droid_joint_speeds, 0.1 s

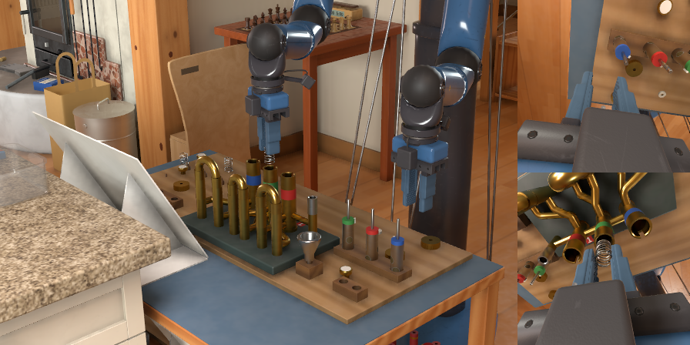R joints -30 32 71 0 -103 44, 549 58 210, 0 0 -100, -23 -97 0, 21. L joints 25 16 90 0 -106 -25, 490 407 174, 0 0 -100, 0 -100 0, 28. Torso joints 750. Base. Camera 1667 1337 829, -60 -71 -37, -75 66 -3

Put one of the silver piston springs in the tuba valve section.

[0.00, -0.03, -0.07, 0.00, 0.11, 0.00, 0.81, 0.00, -0.01, 0.01, 0.00, -0.01, 0.00, 0.70, 0.000, 0.000, 0.000, 0.00]
